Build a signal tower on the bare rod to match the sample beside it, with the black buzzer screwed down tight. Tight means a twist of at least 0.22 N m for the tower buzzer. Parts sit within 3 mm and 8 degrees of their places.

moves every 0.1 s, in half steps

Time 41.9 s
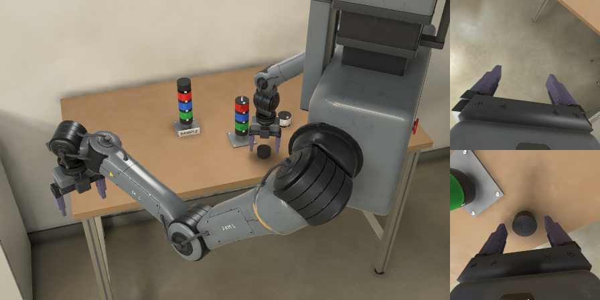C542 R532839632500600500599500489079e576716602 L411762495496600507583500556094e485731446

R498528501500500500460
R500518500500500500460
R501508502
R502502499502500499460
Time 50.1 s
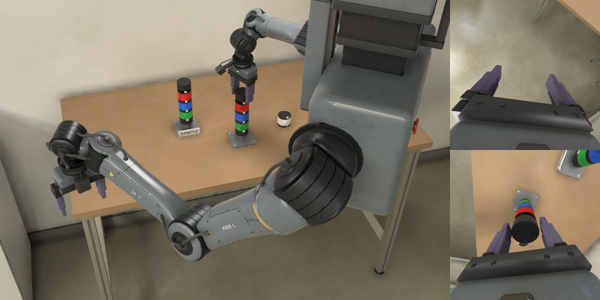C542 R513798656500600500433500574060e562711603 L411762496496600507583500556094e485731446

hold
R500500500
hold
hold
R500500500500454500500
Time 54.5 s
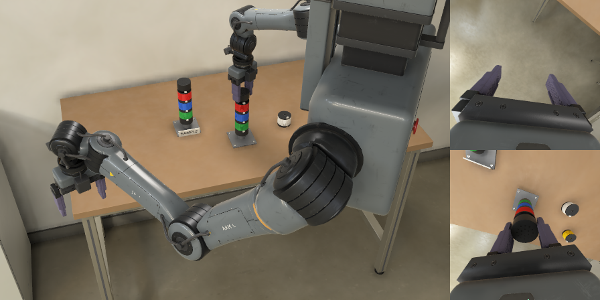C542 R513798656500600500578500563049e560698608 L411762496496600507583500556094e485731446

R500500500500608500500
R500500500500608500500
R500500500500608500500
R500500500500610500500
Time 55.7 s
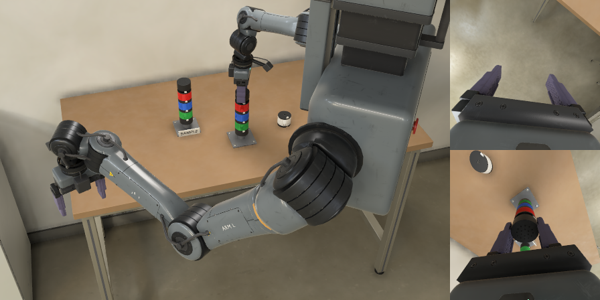C542 R513798656500600500477500403049e561705606 L411762496496600507583500556094e485731446

R502500499500608500500
R502500499500608500500
R502500499500608500500
R502500499500608500500
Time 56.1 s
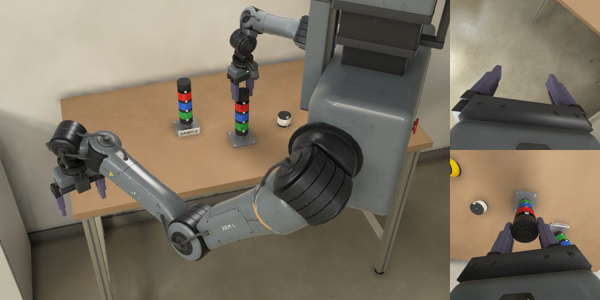C542 R513798656500600500413500451049e561707605 L411762496496600507583500556094e485731446

R502500499500608500500
R501500497500608500500
R501500497500608500500
R501500497500608500500
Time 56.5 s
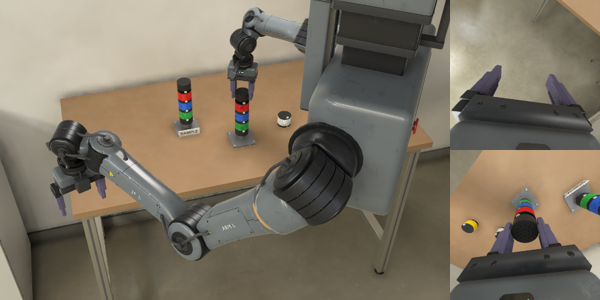C542 R513798656500600500405500532049e562710604 L411762496496600507583500556094e485731446

R501500497500602500511e499504498
R501500497500568500500
R499500498500532500500
hold
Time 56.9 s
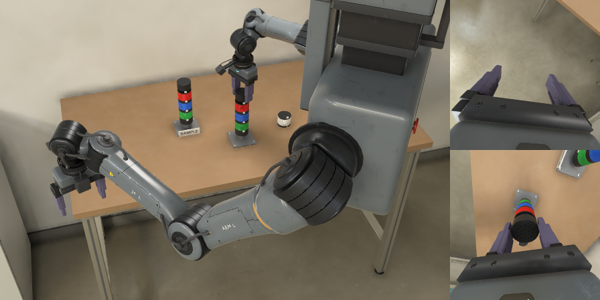C542 R513798656500600500434500575059e562710603 L411762496496600507583500556094e485730446

R500500500500502500500
hold
hold
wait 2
R500500500500454500500
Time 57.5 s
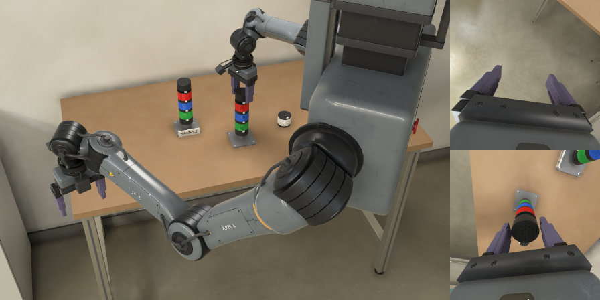C542 R513798656500600500435500576060e561710603 L411762496496600507583500556094e485731446

R500500500500408500500
R500498500500392500500
R500498500500392500500
R498500501500392500500
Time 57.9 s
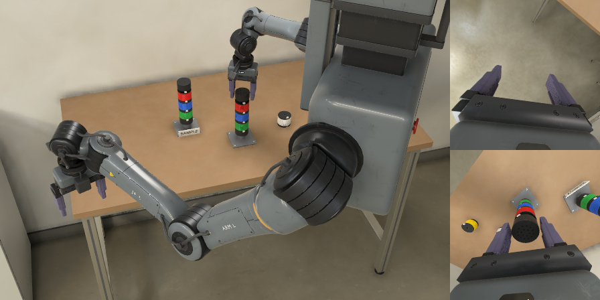C542 R513798656500600500401500511060e562708604 L411762496496600507583500556094e485731446

R500500500500392500500
R500500500500392500500
R500500500500392500500
R499500498500392500500
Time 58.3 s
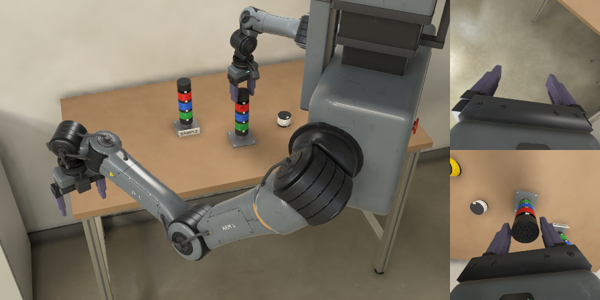C542 R513798656500600500425500434060e561706605 L411762496496600507583500556094e485731446

R500500500500390500500
R500500500500392500500
R500500500500392500500
R500500500500392500500
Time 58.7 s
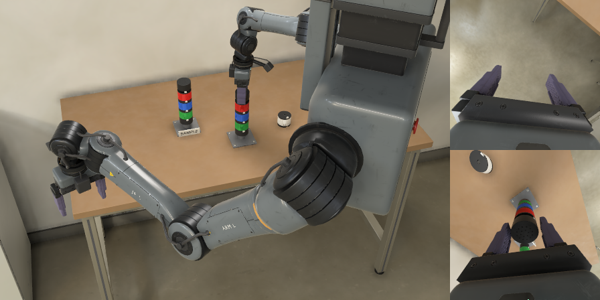C542 R513798656499600500499500400060e561704606 L411762496496600507583500556094e485731446

R500498500500392500500
R500500500500392500500
R500500500500392500500
R500500500502392499500
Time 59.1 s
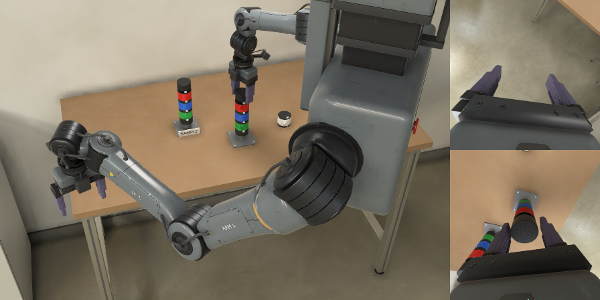C542 R513798656500600500573500431060e560702607 L411762496496600507583500556094e485731446

R498498501502392499500
R500500500500392500500
R500500500498392501500
R500500500500392500500
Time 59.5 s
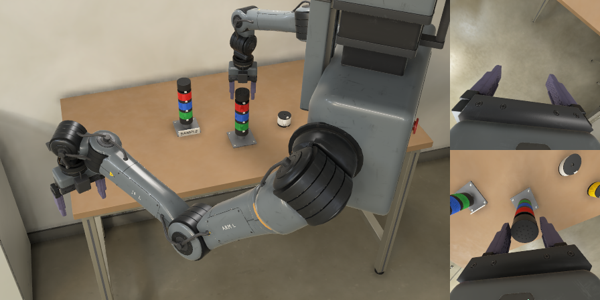C542 R513798656500600500600500507060e560699608 L411762496496600507583500556094e485731446

R498500501500392500500
R500500500500392500500
R500500500500392500500
R502500499500392500500
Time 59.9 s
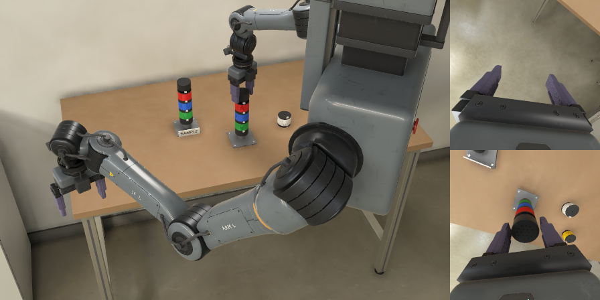C542 R513798656500600500562500578060e559697609 L411762496496600507583500556094e485731446

R500500500500398500485
R500500500500432500500
R500500500500468500500
hold
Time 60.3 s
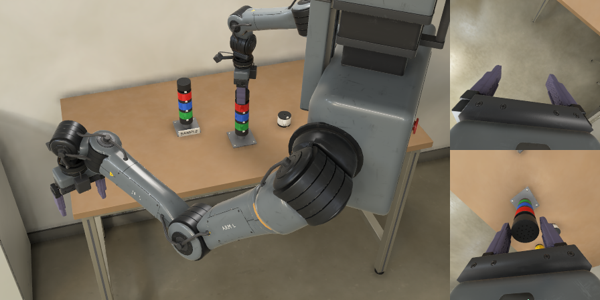C542 R513798656500600500514500599060e559695609 L411762496496600507583500556094e485731446

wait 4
R500500500500500500494
hold
hold
R497500499500546500500
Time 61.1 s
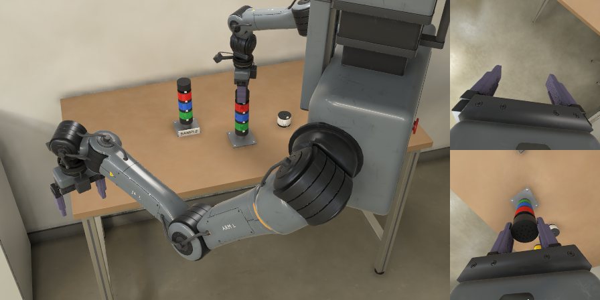C542 R513798656500600500513500599049e559695609 L411762496496600507583500556094e485731446

R497500499500592500500
R498500501500606500500
R498500501500608500500
R498500501501610502500
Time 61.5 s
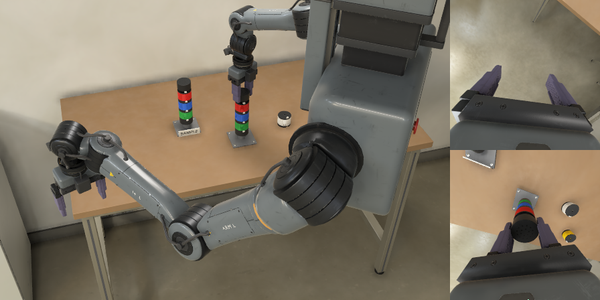C542 R513798656500600500577500564049e559698608 L411762496496600507583500556094e485731446

R498500501501610502500
R500500500500608500500
R501500502500608500500
R501500502500608500500
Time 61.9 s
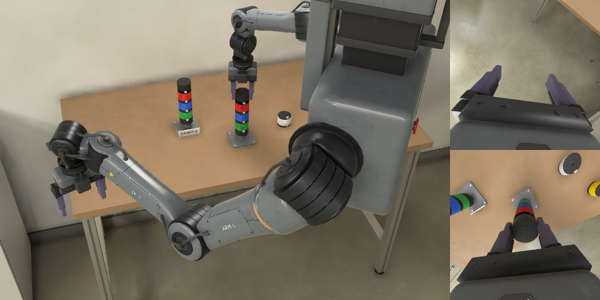C542 R513798656500600500599500486049e559700608 L411762496496600507583500556094e485731446

R501500502500608500500
R501500502500608500500
R501500502500608500500
R503500501500608500500
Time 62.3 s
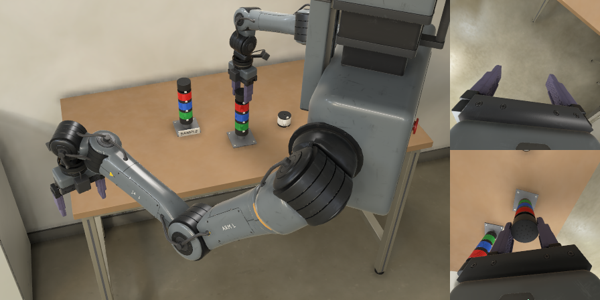C542 R513798656500600500557500418049e560702607 L411762496496600507583500556094e485731446

R503500501500610500500
R503500501500608500500
R502500499500608500500
R502500499500608500500
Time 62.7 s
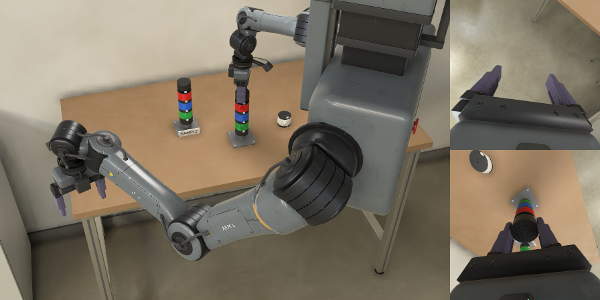C542 R513798656500600500477500403049e560705606 L411762496496600507583500556094e485731446

R502500499500608500500
R502500499500608500500
R502500499500608500500
R502500499500608500500
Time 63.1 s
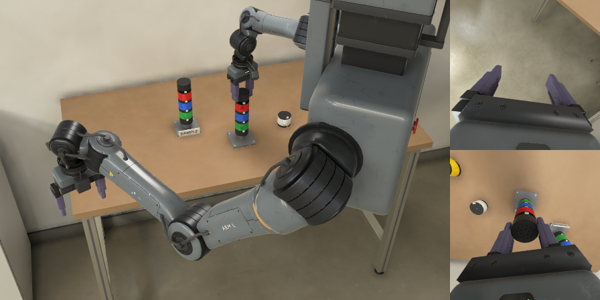C542 R513798656500600500413500451049e560707605 L411762496496600507583500556094e485731446

R501500497500608500500
R501500497500608500500
R501500497500608500500
R501500497500608500500
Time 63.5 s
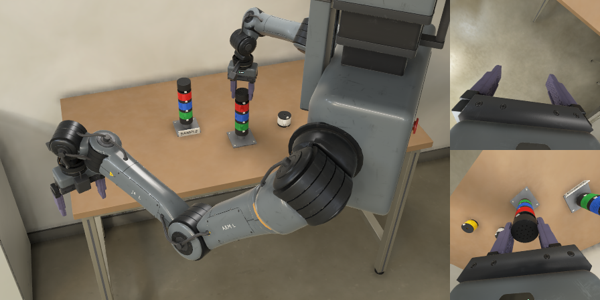C542 R513798656500600500405500532049e561709604 L411762496496600507583500556094e485731446

R501500497500602500511
R499500498500568500500
R499500498500532500500
hold
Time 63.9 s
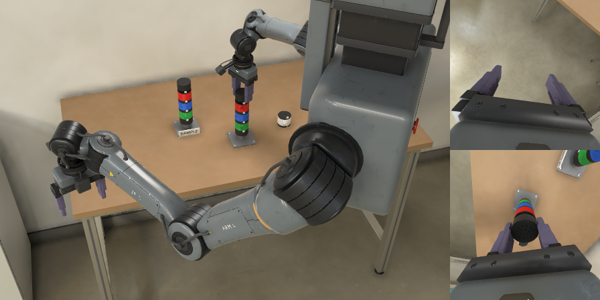C542 R513798656500600500434500575054e561711603 L411762496496600507583500556094e485730446

hold
hold
hold
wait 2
R500500500500454500500
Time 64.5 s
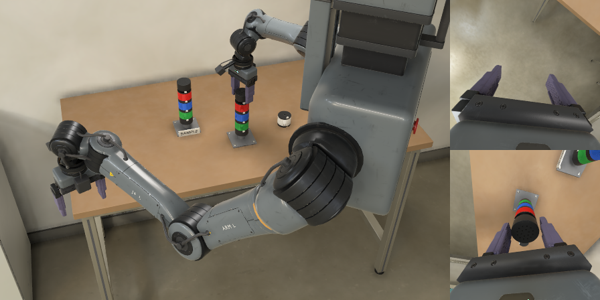C542 R513798656500600500435500576060e561711603 L411762496496600507583500556094e485731446

R500500500500408500500
R500500500500394500500
R500500500500392500500
R500498500500392500500
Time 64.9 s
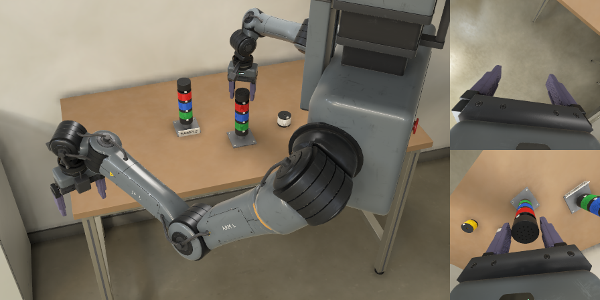C542 R513799656500600501401500510060e561709604 L411762496496600507583500556094e485731446

R500498500500392500500
R500500500500392500500
R500500500500392500500
R500500500500392500500
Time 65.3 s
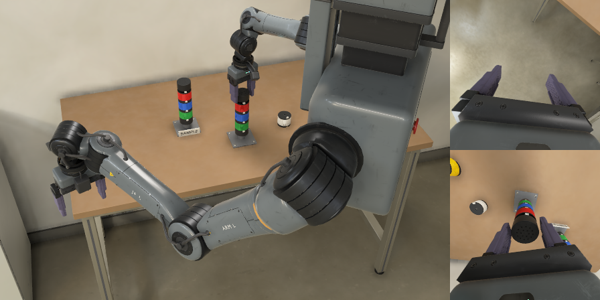C542 R513798656500600501425500434060e561707605 L411762496496600507583500556094e485731446

R500500500499392498500
R500500500499392498500
R498498501500392500500
R503500501500392500500
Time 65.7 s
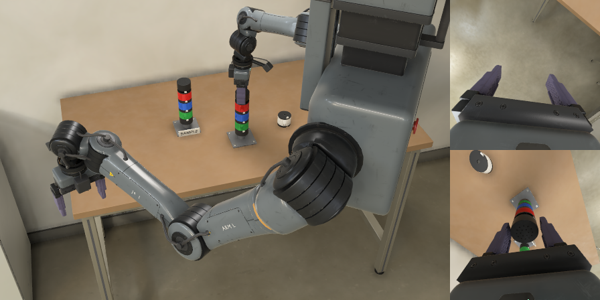C542 R513798656500600500498500400060e560704606 L411762496496600507583500556094e485731446

R503500501500392500500
R500500500500392500500
R497500499500390500500
R499500498500390500500
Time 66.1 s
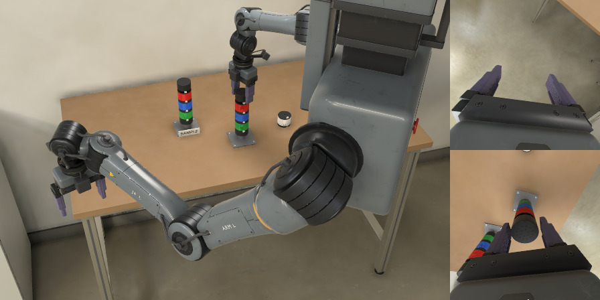C542 R513798656500600500573500432060e560702607 L411762496496600507583500556094e485731446

R500500500500392500500
R501500502500392500500
R500500500500392500500
R500500500500392500500
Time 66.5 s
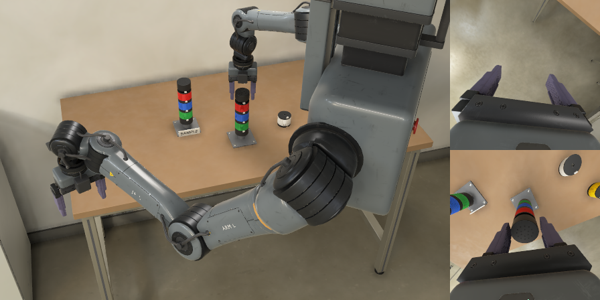C542 R513798656500600500600500508060e559700608 L411762496496600507583500556094e485731446

R500500500500392500500
R498498501500392500500
R500500500500392500500
R500500500500392500500
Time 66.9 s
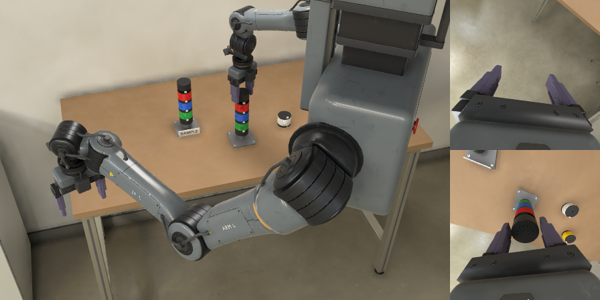C542 R513798656500600500562500579060e559698608 L411762496496600507583500556094e485731446

R500500500500398500485
R500500500498432501500
R500500500500470500500
R500500500500490500500
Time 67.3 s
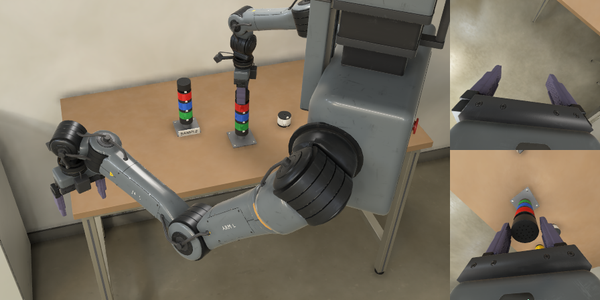C542 R513798656500600500514500599056e559696609 L411762496496600507583500556094e485731446

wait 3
R500500500500500500495
hold
hold
R500500500500546500500
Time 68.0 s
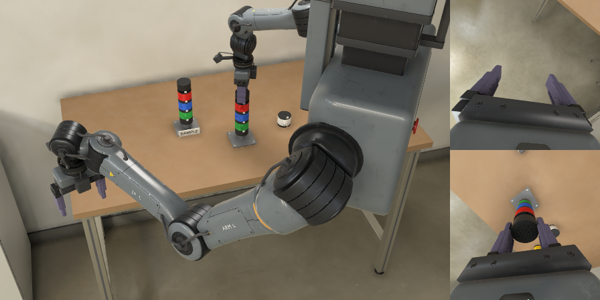C542 R513798656500600500517500598049e559696609 L411762496496600507583500556094e485731446

R500500500500594500500
R500500500500608500500
R500500500500608500500
R500500500500608500500
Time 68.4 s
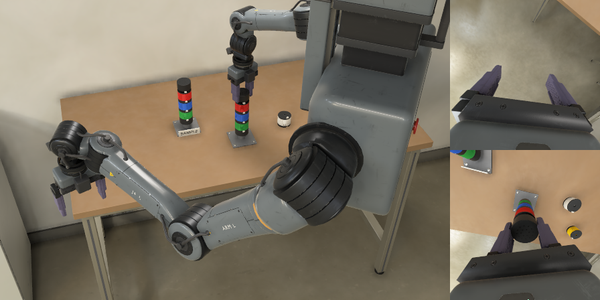C542 R513798656500600500584500555049e559698608 L411762496496600507583500556094e485731446

R500500500500608500500
R500500500500610500500
R500500500500610500500
R500500500500608500500
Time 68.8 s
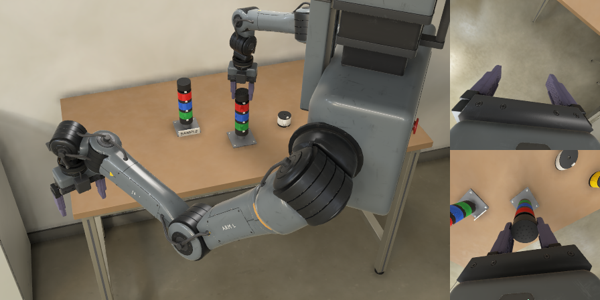C542 R513798656500600500597500474049e559701607 L411762496496600507583500556094e485731446

R500500500500608500500
R500500500500608500500
R500500500500610500500
R500500500500610500500
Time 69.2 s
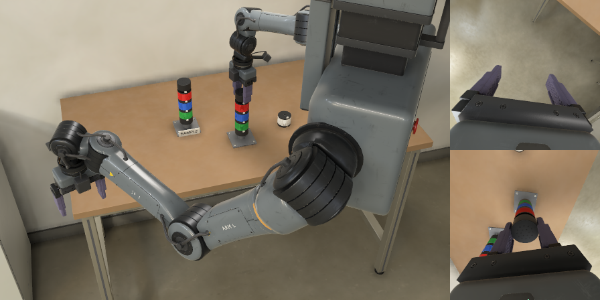C542 R513799656500600500546500411049e559703606 L411762496496600507583500556094e485731446

R502500499500608500500
R502500499500608500500
R502500499500610500500
R502500499500608500500
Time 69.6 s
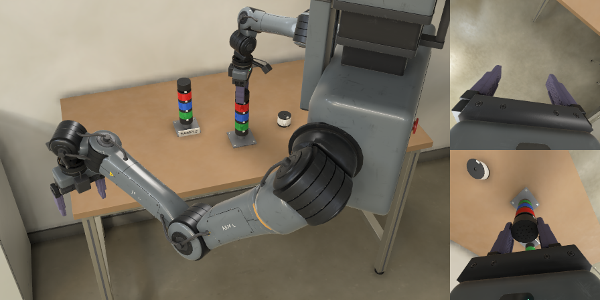C542 R513799656500600500465500406049e560705605 L411762496496600507583500556094e485731446

R502500499500608500500
R502500499500608500500
R502500499500608500500
R502500499500610500500
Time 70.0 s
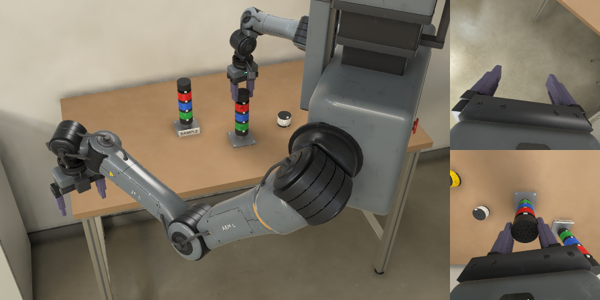C542 R513799656500600500407500462049e560707604 L411762496496600507583500556094e485731446

R502500499500610500500
R502500499500608500500
R502500499500608500500
R501500497500608500500e503506498
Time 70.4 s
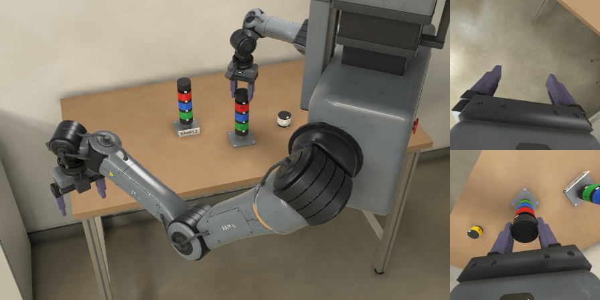C542 R513799656500600500410500543049e561710603 L411762496496600507583500556094e485731446

R499500498500602500511
R499500498500568500500
R500500500500532500500
hold
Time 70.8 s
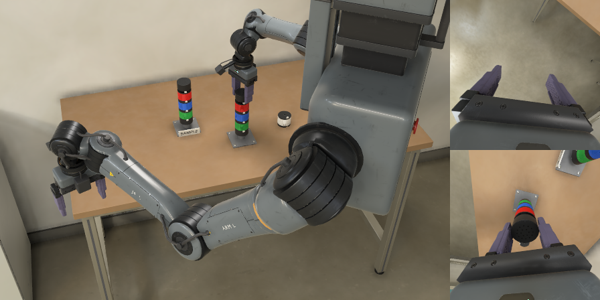C542 R513799656500600500437500577059e561710603 L411762496496600507583500556094e485731446

hold
hold
R500500500
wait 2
R500500500500456500500
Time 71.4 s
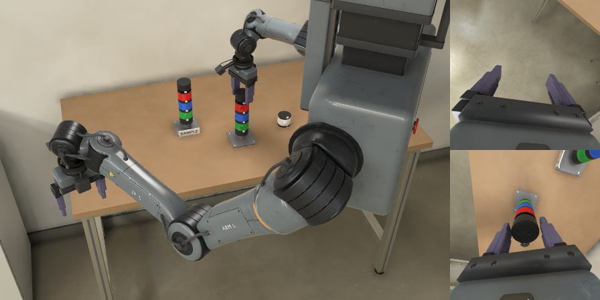C542 R513799656500600500433500574060e561711603 L411762496496600507583500556094e485731446

R500500500500414500500
R500500500500400500500
R500500500500398500500
R500498500500398500500
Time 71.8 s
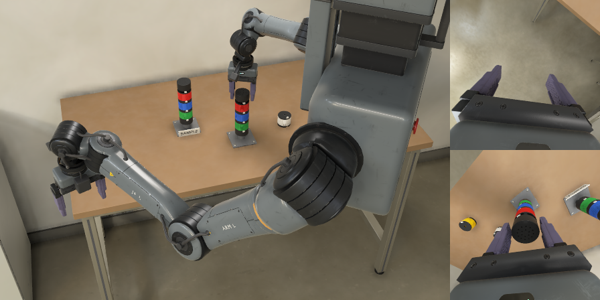C542 R513799656500600500400500507060e561709604 L411762496496600507583500556094e485731446

R500498500500398500500
R500500500500398500500
R498500501500398500500
R500500500500398500500
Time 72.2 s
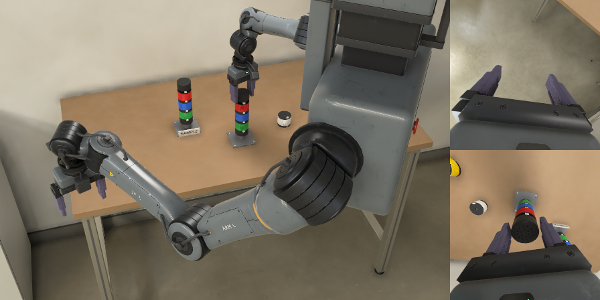C542 R513799656500600500425500434060e561707605 L411762496496600507583500556094e485731446

R500500500500398500500
R500500500500398500500
R500500500500398500500
R500500500500398500500
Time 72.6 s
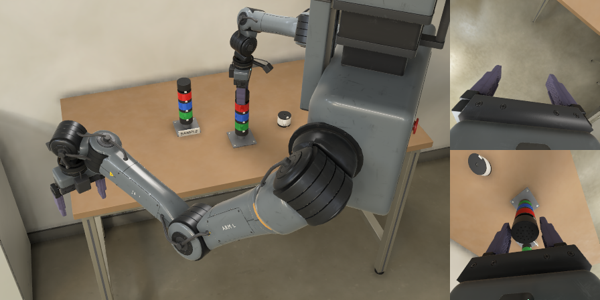C542 R513799656500600500493500400060e560705606 L411762496496600507583500556094e485731446

R500498500500398500500
R500500500500398500500
R499500498500396500500
R499500498500396500500
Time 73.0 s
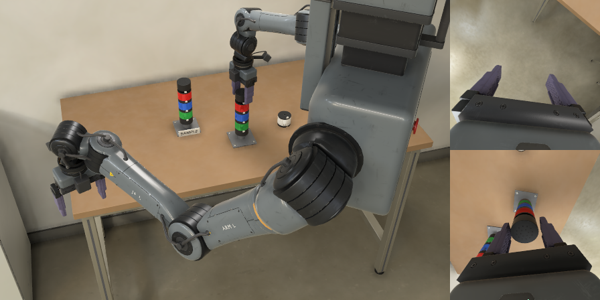C542 R513799656500600500566500425060e560703607 L411762496496600507583500556094e485731446

R500500500500398500500
R501500502500398500500
R501500502500398500500
R500500500500398500500
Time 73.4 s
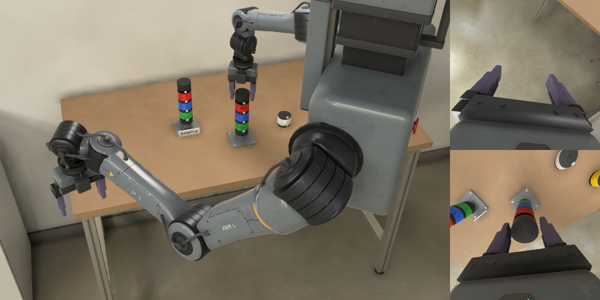C542 R513799656500600500600500493060e559701607 L411762496496600507583500556094e485731446

R500500500500398500500
R498500501500398500500
R498500501500398500500
R499500498501398502500
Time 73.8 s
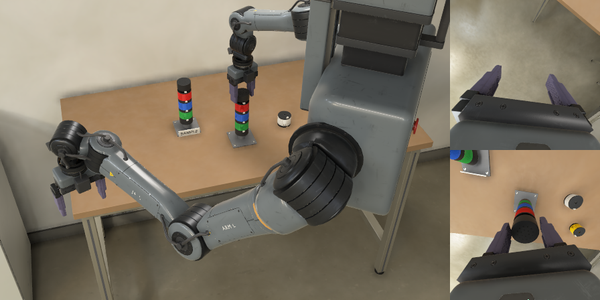C542 R513799656500600500576500565060e558698608 L411762496496600507583500556094e485731446

R502500499500404500485
R501500502500436500500
R498498501500470500500
R502500499500490500500
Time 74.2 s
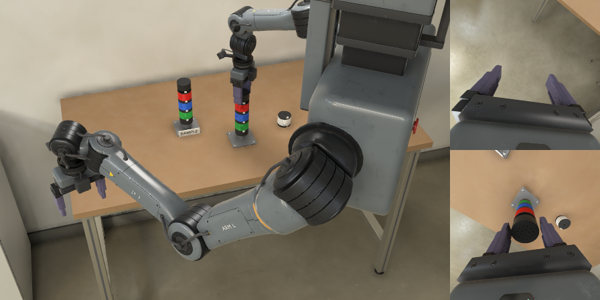C542 R513799656500600500543500590056e558697609 L411762496496600507583500556094e485731446

hold
R500500500
hold
R500500500500500500494
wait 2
R500500500500546500500
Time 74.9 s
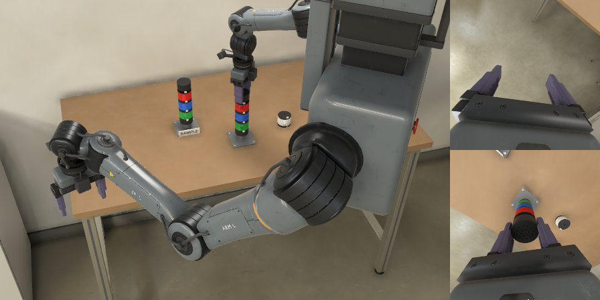C542 R513799656500600500547500588049e559697609 L411762496496600507583500556094e485731446

R500500500500590500500
R500500500500604500500
R500500500500604500500
R500500500500604500500
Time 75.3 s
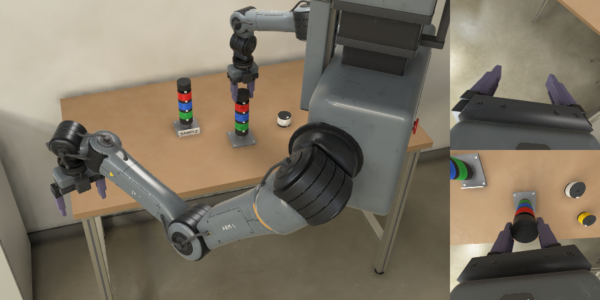C542 R513799656500600500596500529049e559699608 L411762496496600507583500556094e485731446

R500500500500604500500
R500500500500606500500
R500500500500606500500
R500500500500604500500
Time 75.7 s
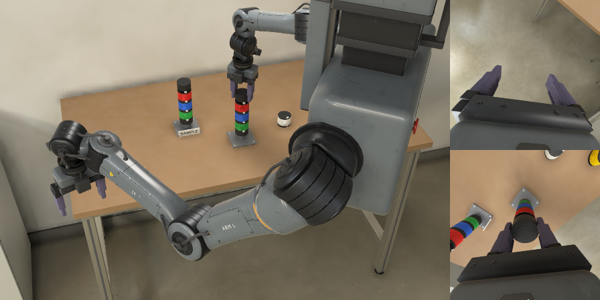C542 R513799656500600500587500451049e559701607 L411762496496600507583500556094e485731446

R500500500500604500500
R501500502500604500500
R502500499500606500500
R502500499500606500500
